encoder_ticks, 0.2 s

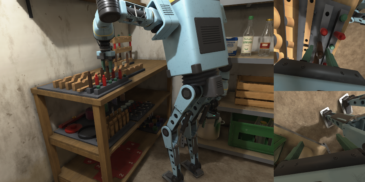R joints -5 15 -38 39 -157 6 -144, -26 -262 396, 6 14 -99, 30 94 15, 110. L joints 71 109 -76 131 85 -67 -38, 243 488 947, 0 0 -100, -88 -48 0, 41. Torso joints 480. Base. Camera -788 950 1172, 79 -52 -32, -56 -83 -4
1992,2222,1615,2487,259,2111,409,110,2854,3291,1182,3536,3020,1280,1618,41,480,0,0,2048

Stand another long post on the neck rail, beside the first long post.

1992,2222,1615,2487,259,2111,409,110,2836,3275,1160,3526,2991,1311,1630,41,480,0,0,2048
